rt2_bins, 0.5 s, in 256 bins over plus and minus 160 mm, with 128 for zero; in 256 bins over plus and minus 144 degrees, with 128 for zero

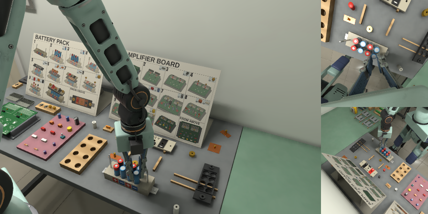R 373 20 87, 0 0 -100, 84 -54 0, 17. Base. Camera 81 -350 675, 58 55 -59, 70 -72 2

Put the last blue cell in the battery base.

0 128 128 125 128 128 128 205 128 128 128
